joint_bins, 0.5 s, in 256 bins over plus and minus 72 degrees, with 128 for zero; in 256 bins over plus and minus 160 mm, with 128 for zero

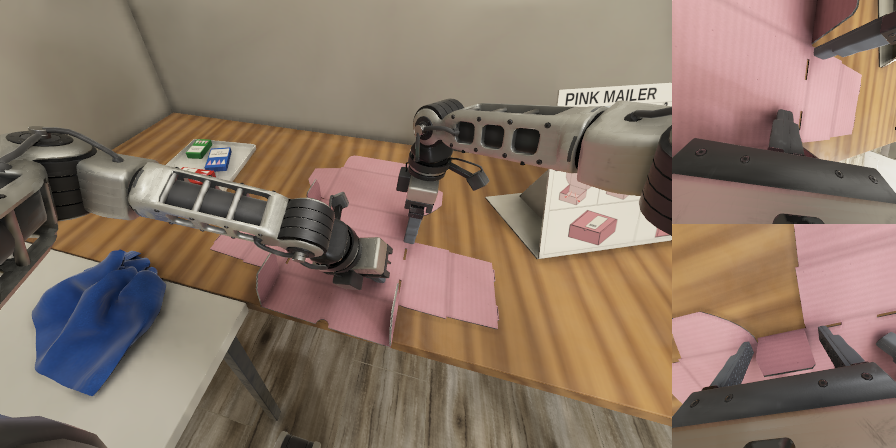R joints 93 3 -114 51 -73 74 -41, 556 -34 33, 0 0 -100, -100 7 0, 92. L joints 77 38 -102 118 -131 48 -90, 413 16 17, 35 -47 -81, -15 -88 44, 0. Torso joints 337. Base. Head 14 45. Camera 117 20 433, 69 17 -71, 24 -97 0

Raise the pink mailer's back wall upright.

133 134 129 145 129 129 138 212 128 128 128 128 128 128 128 0 128 128 128 128 128 128
